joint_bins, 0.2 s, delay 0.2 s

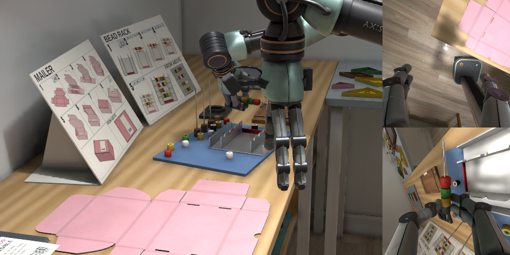R joints 1 12 78 -26 -104 -54, 317 -457 114, -40 -58 -71, 47 54 -70, 12, tips 0 -15 145, 12 14 146, -12 14 147. L joints -1 36 115 38 -108 105, 396 364 261, 0 0 -100, 0 -100 0, 126, tips 0 75 145, 12 -74 147, -12 -74 147. Torso joints 931. Base. Camera 586 1206 599, -7 -95 -32, -100 8 -2

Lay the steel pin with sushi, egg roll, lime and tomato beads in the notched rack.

114 151 145 187 140 184 0 128 128 128 128 128 128 128 128 128 128 128 128 128 128 128 255 128 128 128 128 128 128 128 128 128 128 128 128 128
